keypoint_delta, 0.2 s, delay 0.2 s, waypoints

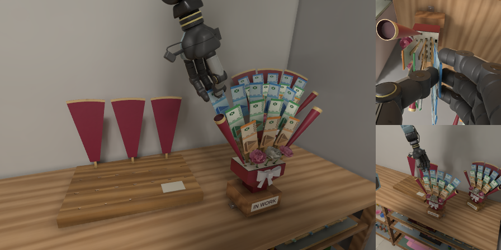R 81 97 588, 39 91 12, -40 5 92, 0, tips 0 -10 175, 30 8 178, 0 10 178, -30 8 177. Base. Camera 490, 1 33 94, 100 -3 0

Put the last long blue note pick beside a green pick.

R506511500500500500500500500t500513494i500494497m500490496r500493497 B500500500
